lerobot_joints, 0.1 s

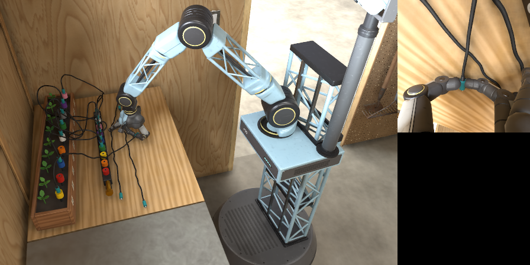R joints 16 40 -14 107 0 34 21, 618 -328 883, -6 -14 -99, 67 -74 6, 6, tips 0 -18 156, 30 123 158, 0 11 158, -30 122 159. Torso joints 513. Base. Camera 822 1015 2073, -28 -70 -66, -93 36 2
{"j1.pos": 15.6, "j2.pos": 40.0, "j3.pos": -14.3, "j4.pos": 106.6, "j5.pos": 0.4, "j6.pos": 33.9, "j7.pos": 21.5, "grip.pos": 4, "thumb_x.pos": 0.0, "thumb_y.pos": -17.9, "thumb_z.pos": 155.6, "index_x.pos": 30.3, "index_y.pos": 123.1, "index_z.pos": 158.0, "middle_x.pos": 0.0, "middle_y.pos": 11.2, "middle_z.pos": 158.5, "ring_x.pos": -30.3, "ring_y.pos": 122.4, "ring_z.pos": 158.8, "t1.pos": 512.7, "forward.pos": 0.0, "left.pos": 0.0, "turn_left.pos": 0.0}

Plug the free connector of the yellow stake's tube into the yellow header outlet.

{"j1.pos": 15.5, "j2.pos": 40.3, "j3.pos": -14.5, "j4.pos": 106.6, "j5.pos": 0.3, "j6.pos": 33.8, "j7.pos": 21.6, "grip.pos": 0, "thumb_x.pos": 0.0, "thumb_y.pos": 5.5, "thumb_z.pos": 141.9, "index_x.pos": 30.3, "index_y.pos": 115.6, "index_z.pos": 163.6, "middle_x.pos": 0.0, "middle_y.pos": -23.4, "middle_z.pos": 130.2, "ring_x.pos": -30.3, "ring_y.pos": 114.4, "ring_z.pos": 164.8, "t1.pos": 512.5, "forward.pos": 0.0, "left.pos": 0.0, "turn_left.pos": 0.0}
